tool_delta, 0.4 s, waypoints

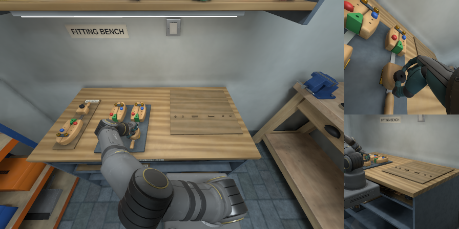R -215 569 352, -1 100 -1, 46 1 89, 14, tips 13 20 91, 15 56 92, 5 38 52. Base. Head 0 49. Camera 625, 0 76 65, 100 0 0

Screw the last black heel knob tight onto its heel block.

R501498500499500564486t502507497i501491496m500500501 B500500500
